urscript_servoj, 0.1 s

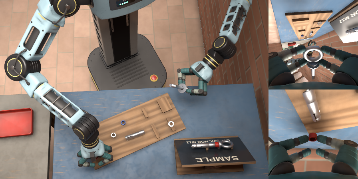R joints 24 56 -34 99 -139 71 135, 536 -370 51, 42 -12 -90, 28 96 0, 16, tips 19 -17 108, 19 15 109, -19 14 108, -19 -13 108. L joints 30 53 -54 113 96 -33 -153, 451 38 133, 26 -86 -44, 96 17 24, 33, tips 19 24 109, 19 -24 110, -19 -22 110, -19 21 109. Torso joints 701. Base. Camera 708 -297 1228, -30 15 -94, 44 90 0
servoj([0.4132, 0.9757, -0.5903, 1.7267, -2.4346, 1.2311, 2.3614]) # right
rq_move(219) # right
set_thumb([0.019, -0.017, 0.108]) # right
set_index([0.019, 0.015, 0.109]) # right
set_middle([-0.019, 0.014, 0.108]) # right
set_ring([-0.019, -0.013, 0.108]) # right
servoj([0.5221, 0.9270, -0.9370, 1.9673, 1.6796, -0.5738, -2.6734]) # left
rq_move(181) # left
set_thumb([0.019, 0.024, 0.109]) # left
set_index([0.019, -0.024, 0.110]) # left
set_middle([-0.019, -0.022, 0.110]) # left
set_ring([-0.019, 0.021, 0.109]) # left
set_torso([0.701])
set_base([0.000, 0.000, 0.0000])

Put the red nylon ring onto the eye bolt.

servoj([0.4162, 0.9954, -0.5724, 1.7695, -2.4015, 1.2496, 2.3579]) # right
rq_move(227) # right
set_thumb([0.019, -0.015, 0.107]) # right
set_index([0.019, 0.013, 0.108]) # right
servoj([0.5219, 0.9284, -0.9366, 1.9687, 1.6801, -0.5736, -2.6730]) # left
rq_move(215) # left
set_thumb([0.019, 0.013, 0.104]) # left
set_index([0.019, -0.006, 0.098]) # left
set_middle([-0.019, -0.008, 0.102]) # left
set_ring([-0.019, 0.006, 0.098]) # left
set_base([0.000, 0.000, 0.0004])
